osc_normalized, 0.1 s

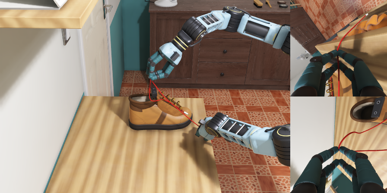R 663 -129 303, 69 13 -71, -72 0 -70, 0, tips 18 -7 132, 19 9 132, -19 6 132, -19 -4 132. L 447 -121 38, -1 -75 -66, 60 53 -61, 0, tips 18 3 132, 19 -8 132, -19 -5 132, -19 5 132. Base. Camera 789 982 875, -8 -86 -51, -100 9 0

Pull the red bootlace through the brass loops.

[0.011, 0.001, -0.006, 0.000, 0.000, 0.000, 1.00, 0.000, 0.000, 0.000, 0.000, 0.000, 0.000, 0.000, 0.000, 0.000, 0.000, 0.000, 0.000, -0.015, 0.003, 0.026, 0.000, 0.000, 0.007, 1.00, 0.000, 0.000, 0.000, 0.000, 0.000, 0.000, 0.000, 0.000, 0.000, 0.000, 0.000, 0.000, 0.000, 0.000, 0.000]
